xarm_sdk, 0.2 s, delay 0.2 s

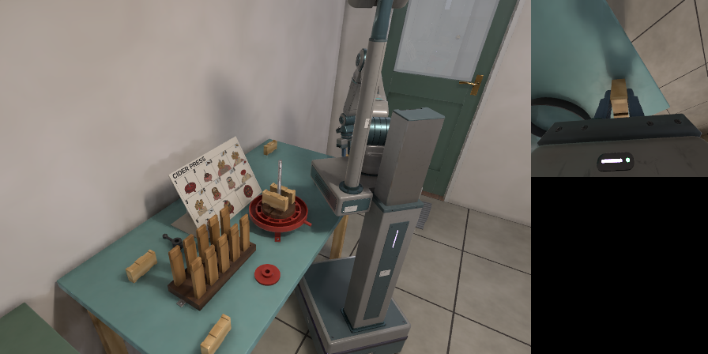R 454 -112 43, -20 -5 -98, 22 -98 0, 26. Base. Camera -982 698 894, 83 -20 -53, -22 -97 1
arm.set_servo_cartesian([454.4, -111.9, 43.3, 179.9, 11.7, 12.6])
arm.set_gripper_position(199)
base.move(0.0, 0.0, 0.0)

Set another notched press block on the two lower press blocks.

arm.set_servo_cartesian([435.7, -93.1, 75.0, 179.8, 11.6, 6.4])
arm.set_gripper_position(0)
